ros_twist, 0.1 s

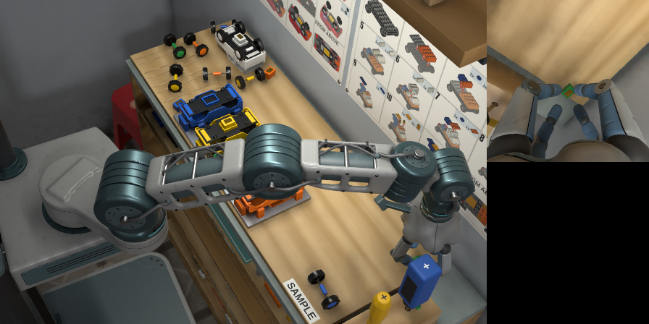R 635 -386 72, 7 0 -100, 100 -3 7, 38, tips 0 -29 157, 29 0 158, 0 28 157, -29 0 157. Base. Camera 51 -813 1135, 26 57 -78, 91 -42 0

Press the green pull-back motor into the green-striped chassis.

twist: {linear: {x: -0.001, y: -0.002, z: -0.006}, angular: {x: 0.00, y: 0.00, z: 0.00}}
gripper: {position: 0.038}
thumb: {thumb_x: 0.000, thumb_y: 0.000, thumb_z: 0.000}
index: {index_x: 0.000, index_y: 0.000, index_z: 0.000}
middle: {middle_x: 0.000, middle_y: 0.000, middle_z: 0.000}
ring: {ring_x: 0.000, ring_y: 0.000, ring_z: 0.000}
cmd_vel: {linear: {x: 0.000, y: 0.000}, angular: {z: 0.00}}
